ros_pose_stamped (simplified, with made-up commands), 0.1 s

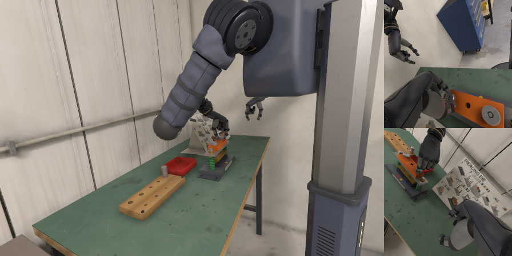R 360 -301 1013, 0 0 -100, 77 64 0, 23, tips 15 20 124, 15 73 126, 7 44 74, -10 41 66, -21 39 59. L 370 -40 963, -1 1 -100, 38 93 0, 11, tips 16 -29 124, 16 -67 125, 6 -43 65, -10 -41 58, -22 -41 52. Base. Camera -240 598 1206, 78 -59 -21, -62 -78 -8
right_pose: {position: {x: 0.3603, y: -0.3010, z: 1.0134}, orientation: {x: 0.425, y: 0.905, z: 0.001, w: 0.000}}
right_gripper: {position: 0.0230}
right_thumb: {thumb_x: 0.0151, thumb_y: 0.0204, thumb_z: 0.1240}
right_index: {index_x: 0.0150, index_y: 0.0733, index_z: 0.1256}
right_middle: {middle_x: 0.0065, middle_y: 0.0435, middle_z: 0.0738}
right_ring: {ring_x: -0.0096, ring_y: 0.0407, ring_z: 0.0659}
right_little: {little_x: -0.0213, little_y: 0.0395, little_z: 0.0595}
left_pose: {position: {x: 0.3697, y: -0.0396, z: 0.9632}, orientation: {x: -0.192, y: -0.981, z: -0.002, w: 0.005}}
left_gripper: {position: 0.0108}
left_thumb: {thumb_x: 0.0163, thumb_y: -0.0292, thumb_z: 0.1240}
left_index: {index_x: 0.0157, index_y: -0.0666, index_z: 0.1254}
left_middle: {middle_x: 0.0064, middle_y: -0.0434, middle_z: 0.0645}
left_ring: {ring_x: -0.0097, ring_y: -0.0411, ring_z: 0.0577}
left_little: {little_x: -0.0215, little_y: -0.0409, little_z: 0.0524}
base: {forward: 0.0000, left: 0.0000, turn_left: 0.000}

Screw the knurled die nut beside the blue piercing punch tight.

right_pose: {position: {x: 0.3603, y: -0.3007, z: 1.0134}, orientation: {x: 0.425, y: 0.905, z: 0.001, w: 0.000}}
right_thumb: {thumb_x: 0.0149, thumb_y: 0.0198, thumb_z: 0.1240}
right_index: {index_x: 0.0149, index_y: 0.0735, index_z: 0.1248}
right_middle: {middle_x: 0.0065, middle_y: 0.0436, middle_z: 0.0740}
right_ring: {ring_x: -0.0096, ring_y: 0.0401, ring_z: 0.0652}
right_little: {little_x: -0.0211, little_y: 0.0395, little_z: 0.0595}
left_pose: {position: {x: 0.3698, y: -0.0397, z: 0.9631}, orientation: {x: -0.190, y: -0.982, z: -0.003, w: 0.005}}
left_gripper: {position: 0.0000}
left_thumb: {thumb_x: 0.0149, thumb_y: -0.0343, thumb_z: 0.1231}
left_index: {index_x: 0.0154, index_y: -0.0627, index_z: 0.1244}
left_middle: {middle_x: 0.0064, middle_y: -0.0441, middle_z: 0.0655}
left_ring: {ring_x: -0.0098, ring_y: -0.0425, ring_z: 0.0578}
left_little: {little_x: -0.0216, little_y: -0.0411, little_z: 0.0528}
